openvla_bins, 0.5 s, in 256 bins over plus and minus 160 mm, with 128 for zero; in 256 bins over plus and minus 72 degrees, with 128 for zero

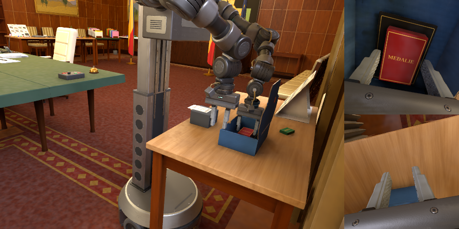R 172 34 860, -7 94 34, -85 -24 48, 35. L 358 75 1118, -7 94 34, -84 -24 48, 69. Base. Camera 469, 7 -94 -35

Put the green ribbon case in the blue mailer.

128 128 128 128 128 128 82 144 59 148 132 133 128 159 128 128 128
